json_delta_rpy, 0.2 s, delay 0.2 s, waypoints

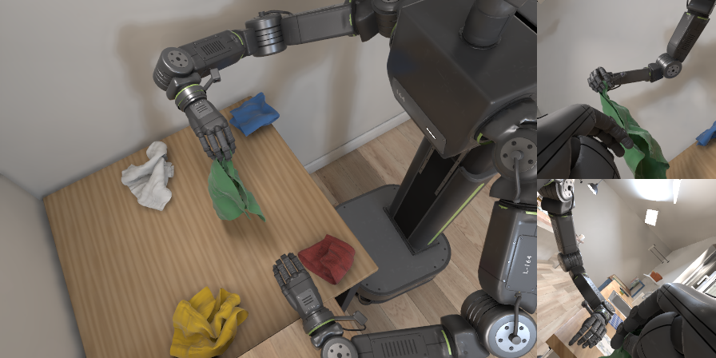R 533 -69 1176, -7 53 -84, -20 82 53, 0, tips 9 47 98, 18 38 103, 2 50 107, -11 41 102, -23 43 92. L 496 158 1002, 3 -77 -64, -10 64 -77, 40, tips 12 -13 105, 17 -66 106, 3 -66 105, -11 -66 102, -23 -68 92. Base. Camera 567 368 1802, -11 -48 -87, -92 38 -9

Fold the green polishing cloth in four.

{"right": {"position": {"x": 1.4, "y": -7.1, "z": 0.0}, "rotation": {"roll": -3.0, "pitch": -5.1, "yaw": 8.5}, "thumb": {"thumb_x": 7.8, "thumb_y": 19.5, "thumb_z": -13.3}, "index": {"index_x": -1.8, "index_y": -11.6, "index_z": -6.6}, "middle": {"middle_x": 2.6, "middle_y": -12.1, "middle_z": -6.4}, "ring": {"ring_x": 0.1, "ring_y": -0.3, "ring_z": -0.1}}, "left": {"position": {"x": -0.3, "y": -0.1, "z": 0.1}, "thumb": {"thumb_x": 0.0, "thumb_y": 0.8, "thumb_z": 0.0}, "index": {"index_x": 0.0, "index_y": -0.9, "index_z": 0.0}, "middle": {"middle_x": 0.0, "middle_y": 0.7, "middle_z": 0.0}, "ring": {"ring_x": 0.0, "ring_y": 0.2, "ring_z": 0.0}, "little": {"little_x": 0.0, "little_y": 0.1, "little_z": 0.0}}, "base": {"forward": -0.4, "left": 0.0, "turn_left": 0.0}}
